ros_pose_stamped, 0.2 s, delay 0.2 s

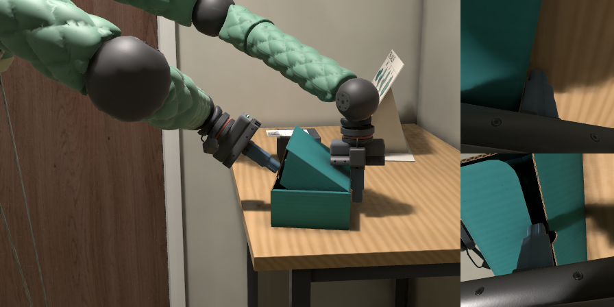R 718 142 99, 82 -3 -57, -57 3 -82, 0. L 895 154 34, 3 0 -100, 100 -4 3, 0. Base. Camera 829 -1205 471, -15 96 -25, 99 15 -2
right_pose: {position: {x: 0.7175, y: 0.1424, z: 0.0995}, orientation: {x: -0.613, y: 0.641, z: -0.333, w: 0.322}}
right_gripper: {position: 0.0000}
left_pose: {position: {x: 0.8951, y: 0.1542, z: 0.0340}, orientation: {x: 0.722, y: 0.692, z: 0.010, w: 0.011}}
left_gripper: {position: 0.0000}
base: {forward: 0.0000, left: 0.0000, turn_left: 0.000}

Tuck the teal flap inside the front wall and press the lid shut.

right_pose: {position: {x: 0.7180, y: 0.1422, z: 0.1005}, orientation: {x: -0.612, y: 0.642, z: -0.334, w: 0.319}}
right_gripper: {position: 0.0002}
left_pose: {position: {x: 0.9051, y: 0.1535, z: 0.0282}, orientation: {x: 0.718, y: 0.685, z: 0.084, w: 0.090}}
